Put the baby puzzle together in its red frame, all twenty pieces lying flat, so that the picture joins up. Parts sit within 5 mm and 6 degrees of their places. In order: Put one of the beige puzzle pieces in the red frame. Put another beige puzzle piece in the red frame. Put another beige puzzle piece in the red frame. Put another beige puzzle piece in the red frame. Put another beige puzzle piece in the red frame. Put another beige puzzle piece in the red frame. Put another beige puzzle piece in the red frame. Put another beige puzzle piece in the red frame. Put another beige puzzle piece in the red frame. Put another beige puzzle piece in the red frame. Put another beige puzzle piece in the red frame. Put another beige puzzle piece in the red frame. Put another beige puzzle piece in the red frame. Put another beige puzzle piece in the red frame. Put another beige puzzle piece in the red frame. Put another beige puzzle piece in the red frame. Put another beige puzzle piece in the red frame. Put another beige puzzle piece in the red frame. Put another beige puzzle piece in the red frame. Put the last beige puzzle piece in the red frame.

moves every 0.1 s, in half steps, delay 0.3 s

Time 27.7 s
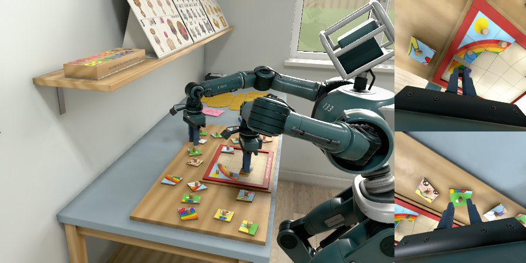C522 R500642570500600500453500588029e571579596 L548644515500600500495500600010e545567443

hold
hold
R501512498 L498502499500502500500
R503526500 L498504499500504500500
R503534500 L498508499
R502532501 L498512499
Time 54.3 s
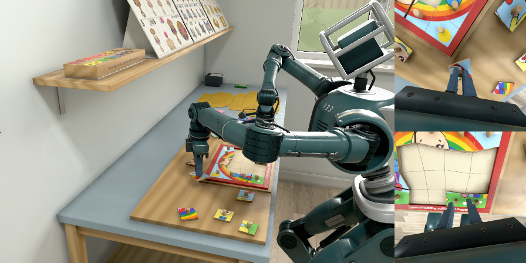C522 R566641555500600500497500600029e591560621 L507641505500600500514500401011e542582439

R470494621502426501500 L558494584501410498500
R471496619502426501500e566528549 L556494583501410498500
R471500619500424500500 L556498583501410498500
R471502619500424500500 L556500583500410500500
R473506620502426501500 L556502583500412500500
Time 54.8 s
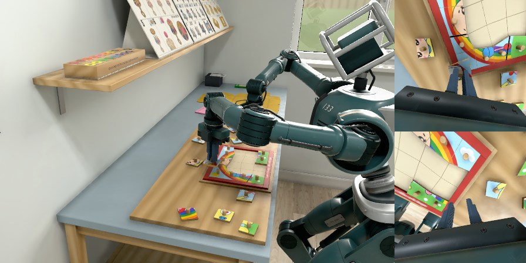C522 R559639586500600500437500577029e611570642 L521638526500600500580500440011e540575456

R472508622502424501500 L556504586500410500500
R472508615502428501500e525518513 L555506584503410500500
R476510605502434501500e515512507 L558508584503410500500
R481508583502448501500e507506504 L553508577500416500500
R485506555502464501500e502504501 L549508572500422500500
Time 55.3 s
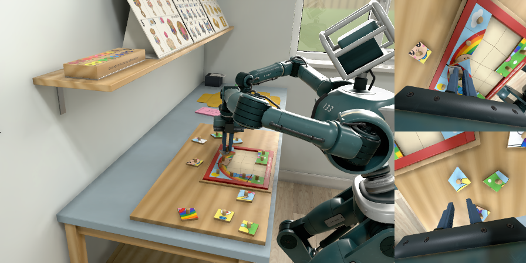C522 R552640618500600500402501521029e621577648 L536638548500600499599500517011e541572477

R490504531502480501500e497504500 L538512557501438498500
R495506512500492500500 L527520540503458500500
R499506502500498500500 L513524521500476500500
L506524508500490500500
L502520501
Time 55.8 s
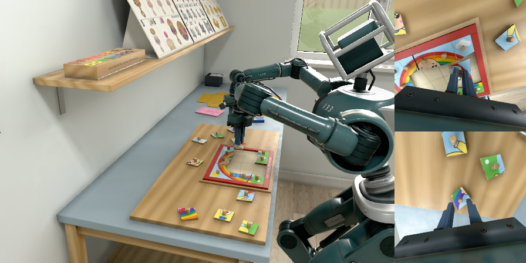C522 R549642634500600500401500486029e622579649 L548641567500600500567500574011e546571494

L498514499
hold
L500502500
hold
hold
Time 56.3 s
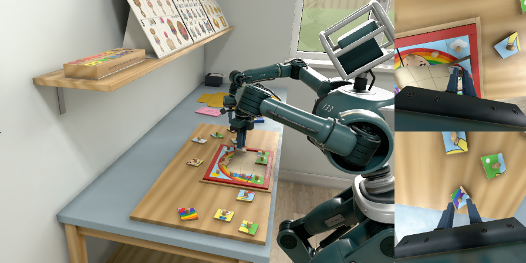C522 R549642634500600500401500486029e622579649 L549646568500600500562500579011e546573495

hold
R500512500 L503502500500498500500
R500526500 L504504501
R501534498 L502510501
R501532498 L499512502
R500522500 L496510505
R500510500 L495506509
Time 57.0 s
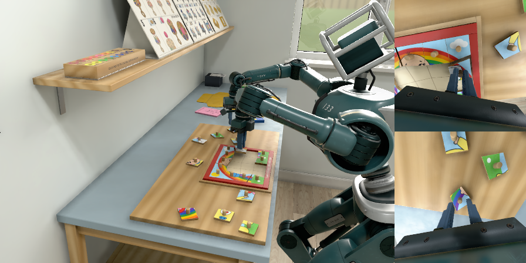C522 R549646634500600500401500486029e622581649 L550647568500600500561500579011e546574496

R500504500 L495506506
L497508503
hold
hold
R500500500500500500470 L500502500500500500519
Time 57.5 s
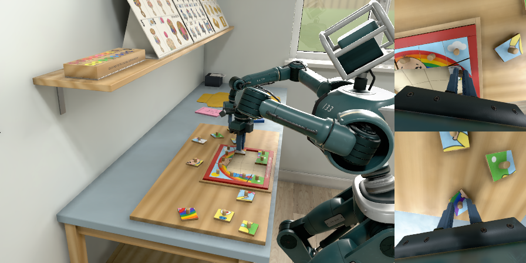C522 R549650634500600500401500486029e621582649 L549649570500600500561500579011e546575497

hold
hold
hold
hold
hold
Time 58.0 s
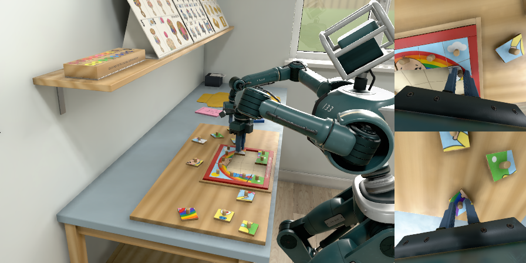C522 R549650634500600500401500486014e621582649 L549649570500600500561500579026e546575497

R500498500 L500498500
R500484500 L500486500
R500468500 L500474500
R499458494500504500500 L497470495500504500500
R499458486500510500500 L493472486500508500500
R496466471500518500500 L487478471500514500500
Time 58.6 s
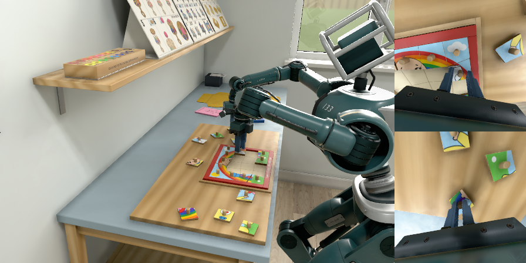C522 R549648634500600500401500486010e622581649 L549649570500600500561500579030e546575497

R495478452500530500500 L482484456500524500500
R491484420500552500500e467476483 L463488425500542500500
R488488389498570499500e454468475 L450490397500558500500
R486490372498580499500 L443492380500566500500e479494384
R488492370500582497500 L443492380499568502500
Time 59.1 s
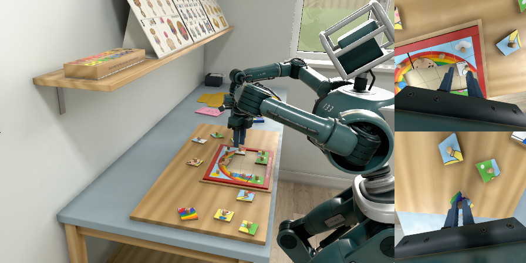C522 R548639626500600500400500504010e619577647 L546642563500600500572500570030e543571486

R488494370500584500500 L444492383499568502500
R487496368500584500500 L443496380497568500500
R488498370500584500500 L442498379498568499500
R488500373498584499500e432470425 L443498380500568500500
R486504372498586499500 L443500380499570502500
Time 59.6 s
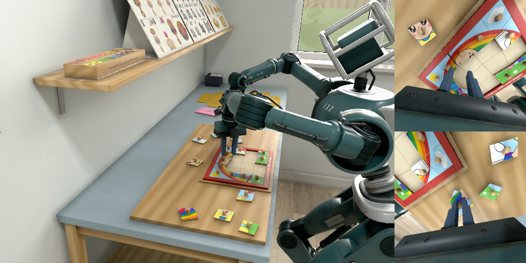C522 R544637593500600500428500569010e601568635 L531640532500600500599500517030e540572455

R485504371500584500500 L443502380499570502500e531514409
R486506372500584500500 L445504382497568500500
R488508373500582500500 L443504380497568500500
R488510383500576500500 L443508380499568502500
R489510397500566500500 L445508382499568502500
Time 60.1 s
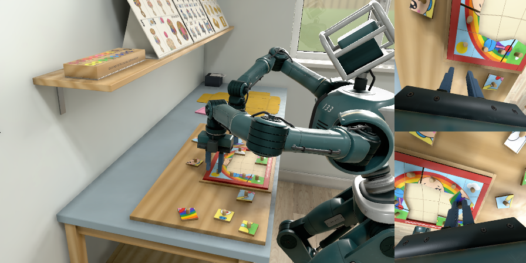C522 R540637559500600500495500600010e584561612 L516640500500600501590500456030e547577430

R493516424500550500500 L448508390499562502500
R496522455499532502500 L456508406497554500500e521508471
R498524480499516502500 L467506434497540500500
R499522494 L479504459500526500500
R500516500 L491504480500514500500
